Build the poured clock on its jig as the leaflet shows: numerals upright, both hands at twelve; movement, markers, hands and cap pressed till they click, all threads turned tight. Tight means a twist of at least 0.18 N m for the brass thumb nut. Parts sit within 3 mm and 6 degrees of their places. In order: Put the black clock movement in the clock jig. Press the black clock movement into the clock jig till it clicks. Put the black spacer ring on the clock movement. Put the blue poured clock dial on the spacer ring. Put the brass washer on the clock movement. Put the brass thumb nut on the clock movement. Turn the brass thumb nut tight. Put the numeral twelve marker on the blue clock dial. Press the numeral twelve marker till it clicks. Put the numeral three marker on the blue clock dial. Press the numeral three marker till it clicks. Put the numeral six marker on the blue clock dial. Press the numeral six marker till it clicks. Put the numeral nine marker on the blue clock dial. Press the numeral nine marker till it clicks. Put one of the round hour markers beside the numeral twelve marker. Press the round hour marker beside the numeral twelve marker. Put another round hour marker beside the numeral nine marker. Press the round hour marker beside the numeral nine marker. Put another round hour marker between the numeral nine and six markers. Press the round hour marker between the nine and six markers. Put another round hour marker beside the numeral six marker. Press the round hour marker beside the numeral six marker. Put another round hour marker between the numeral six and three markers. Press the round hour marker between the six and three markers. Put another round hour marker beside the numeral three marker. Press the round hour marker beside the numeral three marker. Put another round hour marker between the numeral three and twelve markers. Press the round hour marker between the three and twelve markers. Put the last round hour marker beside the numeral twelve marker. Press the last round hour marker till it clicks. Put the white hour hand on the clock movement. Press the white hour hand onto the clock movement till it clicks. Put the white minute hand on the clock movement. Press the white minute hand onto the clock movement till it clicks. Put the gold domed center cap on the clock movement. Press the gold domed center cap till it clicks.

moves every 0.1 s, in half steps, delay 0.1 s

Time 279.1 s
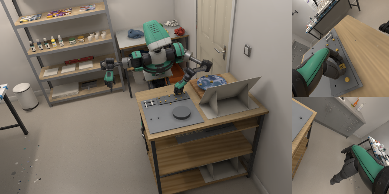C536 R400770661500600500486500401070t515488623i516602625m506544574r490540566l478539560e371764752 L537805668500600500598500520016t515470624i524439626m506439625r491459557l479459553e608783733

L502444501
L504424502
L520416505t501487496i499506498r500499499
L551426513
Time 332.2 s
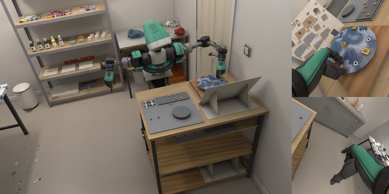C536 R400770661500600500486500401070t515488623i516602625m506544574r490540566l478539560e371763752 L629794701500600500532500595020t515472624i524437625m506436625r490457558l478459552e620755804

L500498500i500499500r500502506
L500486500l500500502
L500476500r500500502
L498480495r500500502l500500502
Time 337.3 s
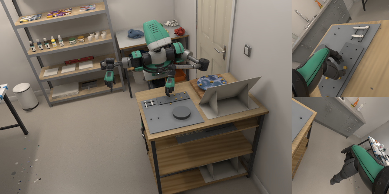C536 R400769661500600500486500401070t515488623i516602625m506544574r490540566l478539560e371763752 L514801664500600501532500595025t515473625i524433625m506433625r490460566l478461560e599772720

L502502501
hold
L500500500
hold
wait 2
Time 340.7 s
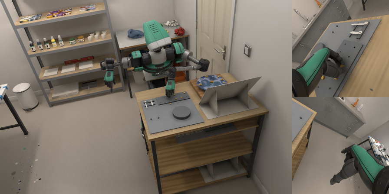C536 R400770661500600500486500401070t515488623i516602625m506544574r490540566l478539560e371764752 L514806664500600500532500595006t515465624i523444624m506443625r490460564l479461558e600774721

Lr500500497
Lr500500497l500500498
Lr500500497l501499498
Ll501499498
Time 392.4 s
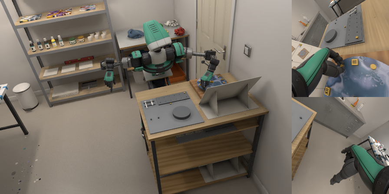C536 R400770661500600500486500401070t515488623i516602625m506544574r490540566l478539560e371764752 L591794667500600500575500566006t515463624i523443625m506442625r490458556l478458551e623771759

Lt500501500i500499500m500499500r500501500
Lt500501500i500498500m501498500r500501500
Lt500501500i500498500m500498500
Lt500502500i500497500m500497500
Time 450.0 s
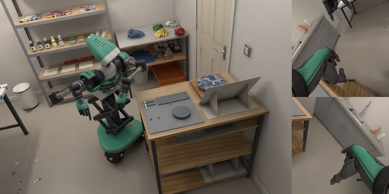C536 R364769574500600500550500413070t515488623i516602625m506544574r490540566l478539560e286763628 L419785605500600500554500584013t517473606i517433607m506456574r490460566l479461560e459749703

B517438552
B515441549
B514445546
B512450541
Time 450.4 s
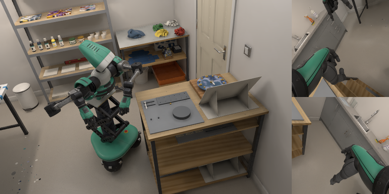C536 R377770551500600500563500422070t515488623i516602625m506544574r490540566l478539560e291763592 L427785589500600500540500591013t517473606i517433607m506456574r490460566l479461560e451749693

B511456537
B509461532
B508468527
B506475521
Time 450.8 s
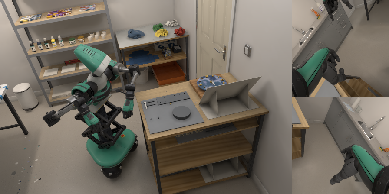C536 R389770536500600500571500430070t515488623i516602625m506544574r490540566l478539560e299763567 L433785579500600500530500595013t517473606i517433607m506456574r490460566l479461560e447749685

B504482515
B502488509
hold
B504496499
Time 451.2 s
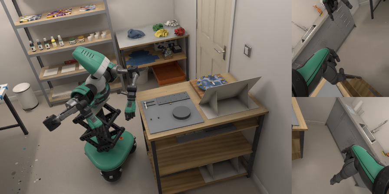C536 R394770529500600500574500433070t515488623i516602625m506544574r490540566l478539560e303763557 L437785575500600500526500597013t517473606i517433607m506456574r490460566l479461560e445749681

B508492497
B514485495
B518479493
B523473491
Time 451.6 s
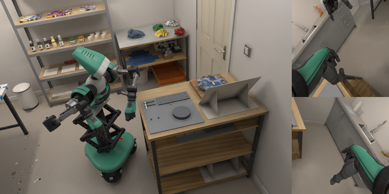C536 R395769526500600499574500433070t515488623i516602625m506544574r490540566l478539560e303763553 L438785571500600500526500597013t517473606i517433607m506456574r490460566l479461560e446749676

B527469490
B531465488
B535461487
B537457487
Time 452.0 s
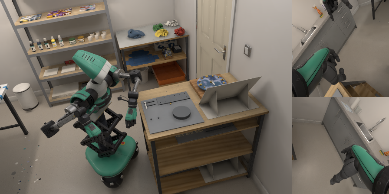C536 R395769508500600499572500430070t515488623i516602625m506544574r490540566l478539560e305763538 L440785552500600500529500596013t517473606i517433607m506456574r490460566l479461560e452749657

B539454486
B540453485
B542452484
B541452485
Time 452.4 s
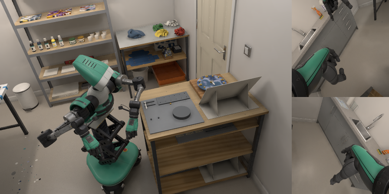C536 R396770479500600500569500427070t515488623i516602625m506544574r490540566l478539560e308763511 L442785521500600500533500594013t517473606i517433607m506456574r490460566l479461560e460749622

B541453485
B539455486
B537458486
B534461487
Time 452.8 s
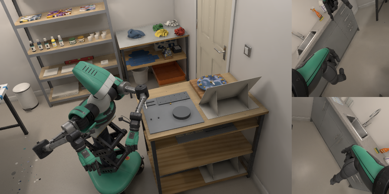C536 R396770452500600500565500424070t515488623i516602625m506544574r490540566l478539560e309763489 L444785492500600500537500593013t517473606i517433607m506456574r490460566l479461560e466749593

B531464488
B527468490
B523474492
B519480494
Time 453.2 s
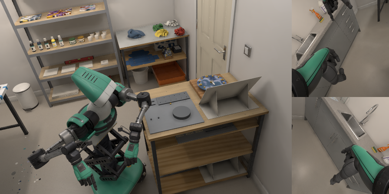C536 R395770435500600500563500422070t515488623i516602625m506544574r490540566l478539560e309763476 L444785473500600500540500592013t517473606i517433607m506456574r490460566l479461560e468749577

B514485495
B508491497
hold
hold
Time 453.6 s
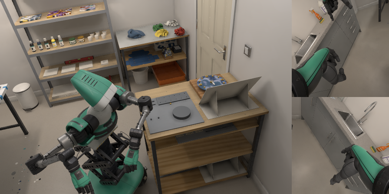C536 R394770425500600500562500422070t515488623i516602625m506544574r490540566l478539560e309763468 L444786463500600500542500591013t517473606i517433607m506456574r490460566l479461560e470749566

hold
hold
hold
hold
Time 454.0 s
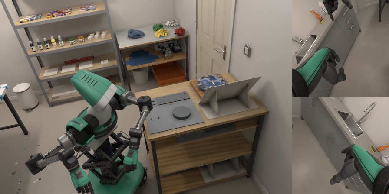C536 R394769426500600500562500422070t515488623i516602625m506544574r490540566l478539560e309763468 L444785464500600500542500591013t517473606i517433607m506456574r490460566l479461560e470749566

hold
hold
L521500525500484500500
L546500548500470500500
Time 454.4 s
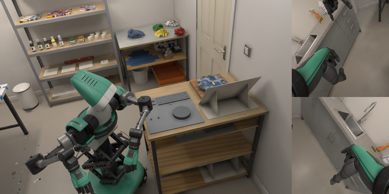C536 R394770426500600500562500422070t515488623i516602625m506544574r490540566l478539560e309763468 L444785464500600500542500591013t517473606i517433607m506456574r490460566l479461560e470749566

L559498562500462500500
L559498562500462500500e539476571
L556498561500460500500e531470574
L556498561500460500500
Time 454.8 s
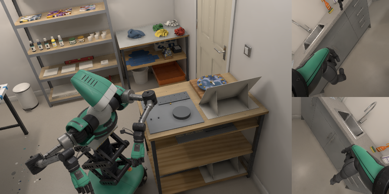C536 R394770426500600500562500422070t515488623i516602625m506544574r490540566l478539560e309763468 L455785475500600500518500598013t517473606i517433608m506456574r490460566l479461560e479746580

L556498561500462500500
L557500563502462499500
L559500562502462499500
L558498561502460499500e508482556
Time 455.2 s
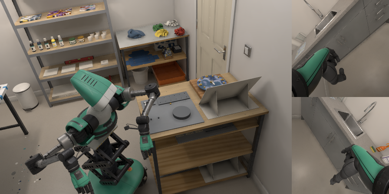C536 R394770426500600500562500422070t515488623i516602625m506544574r490540566l478539560e309763468 L467785487500600499490501599013t517473606i517433608m506456574r490460566l479461560e484742595

L556500561502460499500e505482558
L555498562500462500500e504488556
L556498561500462500500e503494554
L558498561502462499500e499490549
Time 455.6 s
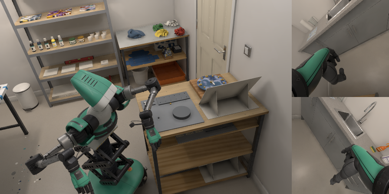C536 R394770426500600500562500422070t515488623i516602625m506544574r490540566l478539560e309764468 L479785500500600499462501593013t517473606i517433608m506456574r490460566l479461560e486739607

L556500561502460499500
L555500562502460499500
L557500563502462499500
L559498562500462500500
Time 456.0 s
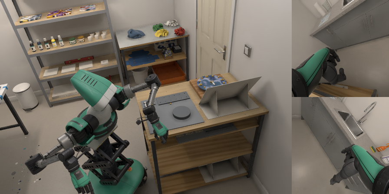C536 R394770426500600500562500422070t515488623i516602625m506544574r490540566l478539560e309763468 L491785513500600499437500578013t517473606i517433608m506456574r490460566l479461560e486738618

L556500561500462500500e494496538
L555500562502460499500
L556498561502460499500
L558498561502462499500
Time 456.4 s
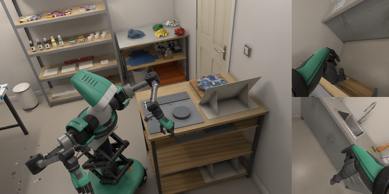C536 R394770426500600500562500422070t515488623i516602625m506544574r490540566l478539560e309764468 L504785525500600499418500557013t517473606i517433608m506456574r490460566l479461560e485738626

L556500561500462500500
L556500561500460500500e494502527
L556500561502460499500e494496519
L556498561502462499500
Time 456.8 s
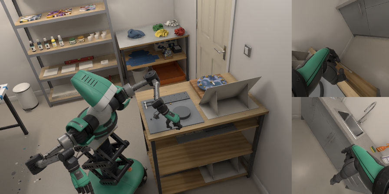C536 R394769426500600500562500422070t515488623i516602625m506544574r490540566l478539560e309764468 L516785538500600499405500532013t517473606i517433608m506456574r490460566l479461560e485739632

L556498561502462499500
L557500563500462500500
L556500561500460500500
L556500561502460499500e497498505
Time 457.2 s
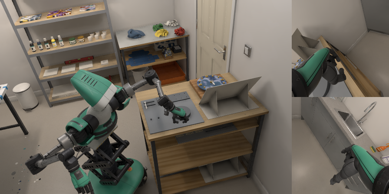C536 R394770426500600500562500422070t515488623i516602625m506544574r490540566l478539560e309763468 L528785551500600499400500505013t517473606i517433607m506456574r490460566l479461560e484740636

L556498561502462499500e497494503
L556498561502462499500
L556500561500460500500
L556500561500460500500
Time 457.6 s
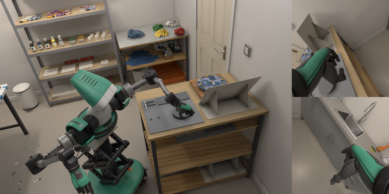C536 R394770426500600500562500422070t515488623i516602625m506544574r490540566l478539560e309763468 L541785563500600500403500476013t517473606i517433608m506456574r490460566l479461560e483740637

L556498561502462499500
L554500560502462499500
L551506557501460497500e505500484
L549510553501460497500e506500479
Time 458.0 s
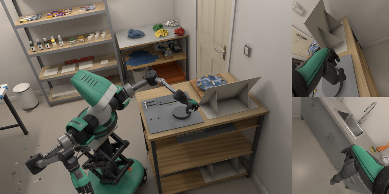C536 R394770426500600500562500422070t515488623i516602625m506544574r490540566l478539560e309763468 L554785577499600500415499447013t517473606i517433608m506456574r490460566l479461560e485742635

L546522548502464499500e508504474
L539536542500468500500e513514475
L530562532500480500500
L523580524
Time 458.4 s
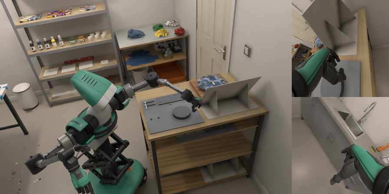C536 R394770426500600500562500422070t515488623i516602625m506544574r490540566l478539560e309763468 L563790586500600500430500429013t517473606i517433608m506456574r490460566l479461560e486743631

L514576516
L504554507
L498528501499500498500
L497510499
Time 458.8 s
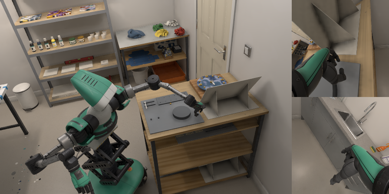C536 R394770426500600500562500422070t515488623i516602625m506544574r490540566l478539560e309763468 L566805590499600500432499426013t517473606i517433608m506456574r490460566l479461560e487749631

L500502500
hold
hold
hold
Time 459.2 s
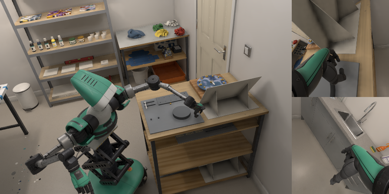C536 R394770426500600500562500422070t515488623i516602625m506544574r490540566l478539560e309763468 L566806589500600500432500426013t517473606i517433607m506456574r490460566l479461560e488750631

hold
hold
hold
L498498501
hold
L500498500
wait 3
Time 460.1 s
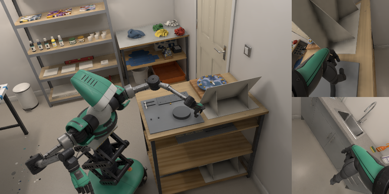C536 R394770426500600500562500422070t515488623i516602625m506544574r490540566l478539560e309763468 L566806589500600500432500426013t517473606i517433608m506456574r490460566l479461560e487750631

Le503512501
Le504530505
L498500501e504540507
Le504542505
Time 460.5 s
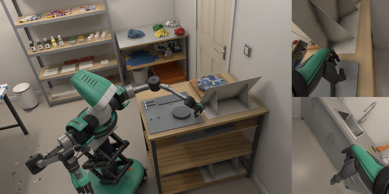C536 R394770426500600500562500422070t515488623i516602625m506544574r490540566l478539560e309763468 L566806589500600500432500426013t517473606i517433607m506456574r490460566l479461560e488752632

L500500500e504544501
Le502542499
Le501542497
Le501542496
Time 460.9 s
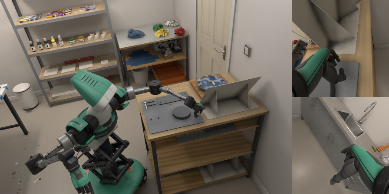C536 R394770426500600500562500422070t515488623i516602625m506544574r490540566l478539560e309764468 L566806589500600499432500426013t517473606i517433608m506456574r490460566l479461560e488761632

Le499544492
Le499544490
L500500500502500499500e498542488
Le497542484
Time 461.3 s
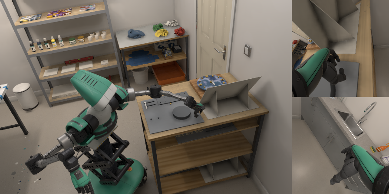C536 R394770426500600500562500422070t515488623i516602625m506544574r490540566l478539560e309763468 L566806589500600500432500426013t517473606i517433607m506456574r490460566l479461560e488772630

L499500498e496542482
Le496542480
Le494542477
L499498498e493540473
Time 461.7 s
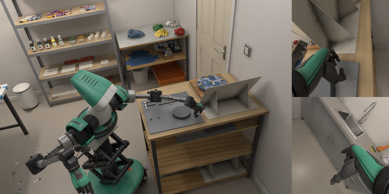C536 R394770426500600500562500422070t515488623i516602625m506544574r490540566l478539560e309764468 L566806589500600500432500426013t517473606i517433608m506456574r490460566l479461560e488779628

Le492538469
Le491540467
Le490536463
Le489536460
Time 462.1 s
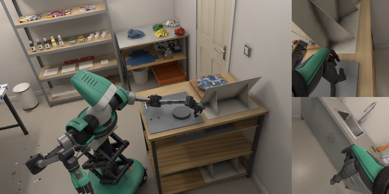C536 R394770426500600500562500422070t515488623i516602625m506544574r490540566l478539560e309763468 L566806589500600500432500426013t517473606i517433608m506456574r490460566l479461560e486787621

L499500498e488532458
Le487530456
Le487526454
L498496501e485520456
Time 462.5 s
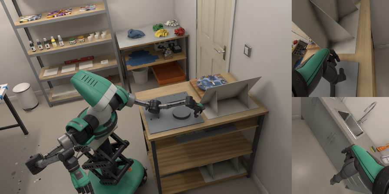C536 R394770426500600500562500422070t515488623i516602625m506544574r490540566l478539560e309764468 L566806589500600500433500426013t517473606i517433608m506456574r490460566l479461560e483794613

L484480508e490514476
L470462517500496500500e494510496
L463464521500482500500e489514468
L462480519500468500500e476516424
